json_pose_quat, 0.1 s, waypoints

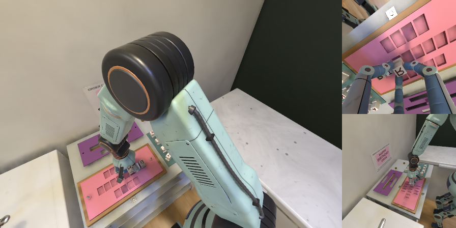R 369 172 884, 0 -1 -100, 86 50 0, 25, tips 0 -20 146, 17 10 146, -18 10 146. Base. Camera 37 165 1544, 56 -39 -73, -57 -82 0
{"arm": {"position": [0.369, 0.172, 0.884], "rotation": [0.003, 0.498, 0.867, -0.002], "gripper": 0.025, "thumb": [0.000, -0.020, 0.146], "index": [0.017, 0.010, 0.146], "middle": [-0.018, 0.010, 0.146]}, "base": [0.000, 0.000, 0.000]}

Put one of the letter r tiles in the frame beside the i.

{"arm": {"position": [0.369, 0.169, 0.872], "rotation": [0.005, 0.499, 0.867, -0.003], "gripper": 0.010, "thumb": [0.000, -0.015, 0.144], "index": [0.013, 0.008, 0.144], "middle": [-0.013, 0.005, 0.143]}}
